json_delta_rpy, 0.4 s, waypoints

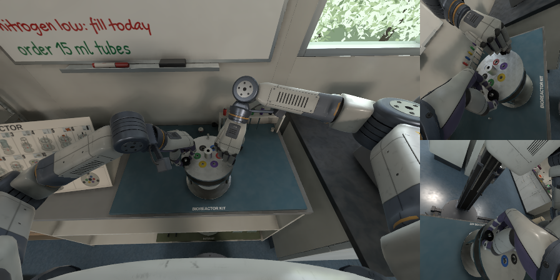R 419 -71 985, 0 0 -100, -91 42 0, 11, tips 15 28 124, 15 65 125, 7 43 71, -9 40 63, -21 39 56. L 418 82 986, 1 -1 -100, -64 77 -1, 12, tips 16 -28 124, 16 -65 126, 7 -44 70, -10 -40 62, -21 -39 57. Base. Head 0 50. Camera 127 0 1435, 64 0 -77, 0 -100 0

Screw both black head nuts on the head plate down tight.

{"right": {"position": {"x": 1.0, "y": 0.1, "z": 0.0}, "rotation": {"roll": 0.0, "pitch": 0.0, "yaw": -19.8}, "grip": 0.00, "thumb": {"thumb_x": 2.3, "thumb_y": 21.0, "thumb_z": -6.7}, "index": {"index_x": 3.6, "index_y": -22.1, "index_z": -7.5}, "middle": {"middle_x": 0.0, "middle_y": 0.3, "middle_z": -4.0}, "ring": {"ring_x": -1.0, "ring_y": 0.1, "ring_z": -3.9}, "little": {"little_x": 0.3, "little_y": 0.0, "little_z": -2.7}}, "left": {"position": {"x": 0.0, "y": -0.1, "z": -0.1}, "rotation": {"roll": 0.5, "pitch": 0.1, "yaw": -19.8}, "grip": 0.00, "thumb": {"thumb_x": 1.2, "thumb_y": -21.7, "thumb_z": -7.2}, "index": {"index_x": 2.8, "index_y": 22.1, "index_z": -7.7}, "middle": {"middle_x": 0.0, "middle_y": 0.0, "middle_z": -4.9}, "ring": {"ring_x": 0.1, "ring_y": -0.9, "ring_z": -4.5}, "little": {"little_x": 0.3, "little_y": 0.0, "little_z": -3.6}}, "base": {"forward": 0.1, "left": 0.0, "turn_left": 0.0}}
